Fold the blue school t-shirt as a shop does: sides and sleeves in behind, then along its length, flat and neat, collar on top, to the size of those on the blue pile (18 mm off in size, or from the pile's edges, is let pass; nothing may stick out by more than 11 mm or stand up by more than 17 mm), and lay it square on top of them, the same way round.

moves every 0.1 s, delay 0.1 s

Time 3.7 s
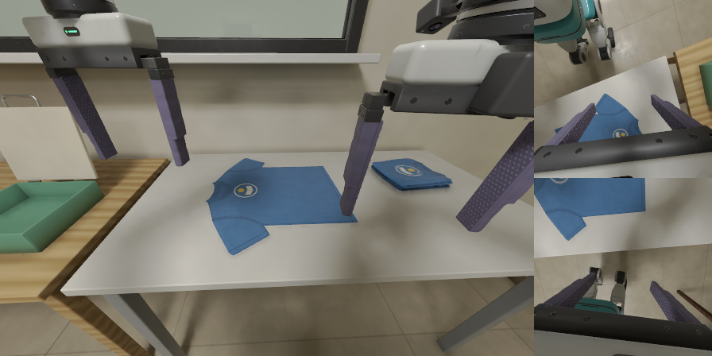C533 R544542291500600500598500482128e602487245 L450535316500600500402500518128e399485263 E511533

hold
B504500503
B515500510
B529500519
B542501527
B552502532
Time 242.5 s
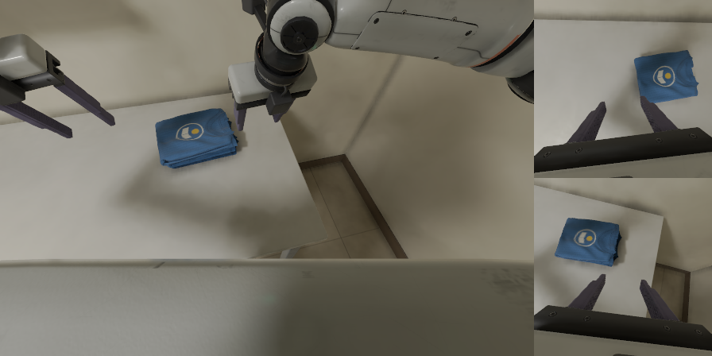C558 R495574335480588543593504537080e583523301 L401572327496596528593493537080e367539250 E500558

done
